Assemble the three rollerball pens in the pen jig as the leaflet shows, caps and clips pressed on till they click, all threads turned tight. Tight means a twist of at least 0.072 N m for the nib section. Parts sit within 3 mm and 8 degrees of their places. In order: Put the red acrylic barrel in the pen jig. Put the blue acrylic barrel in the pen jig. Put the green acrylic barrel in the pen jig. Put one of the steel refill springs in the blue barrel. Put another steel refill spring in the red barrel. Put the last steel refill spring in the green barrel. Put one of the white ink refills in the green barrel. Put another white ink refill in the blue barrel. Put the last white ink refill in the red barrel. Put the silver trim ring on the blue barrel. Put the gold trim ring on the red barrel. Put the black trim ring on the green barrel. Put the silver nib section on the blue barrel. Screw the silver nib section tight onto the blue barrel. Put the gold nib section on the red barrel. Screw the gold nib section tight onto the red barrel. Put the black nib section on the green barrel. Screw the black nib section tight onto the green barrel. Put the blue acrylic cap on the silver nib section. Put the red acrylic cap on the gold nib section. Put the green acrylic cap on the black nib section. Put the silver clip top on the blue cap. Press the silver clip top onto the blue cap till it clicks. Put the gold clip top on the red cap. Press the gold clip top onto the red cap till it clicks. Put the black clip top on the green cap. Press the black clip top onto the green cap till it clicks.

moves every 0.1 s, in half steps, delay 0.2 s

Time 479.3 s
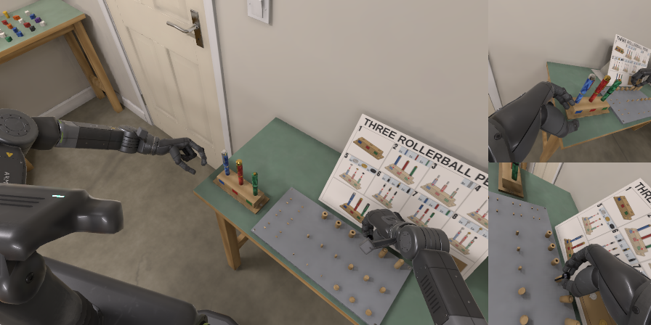C552 R571701344500600500490500599011t515532624i524558625m507560625r490540560l479541554e568634245 L450695404561557445433500426030t515475625i524431626m506431626r490460566l479461559e359621372

R499472498
R497472499
R497472499
R497472499
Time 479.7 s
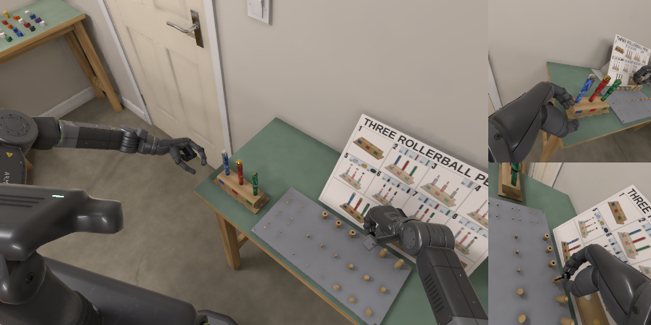C552 R571696344500600500490500599011t515533624i524558625m506560625r490542559l478541554e568634244 L450695404561557445433501426030t515475625i524431626m506431626r490460566l479461559e359621372

R496472498
R496466498m500496499
R493458500
R478448510r500500499l500500499
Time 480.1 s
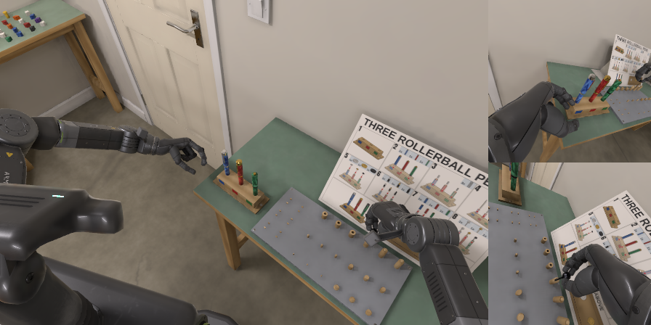C552 R571692344500600500490500599011t515533624i524558625m506560625r490542559l478541554e568634243 L450695404561557445433500426030t515475625i524431626m506431626r490460566l479461559e359621372

R452442526
R423446540
R405456548e509486552 Le498500501
R396462554e510482564
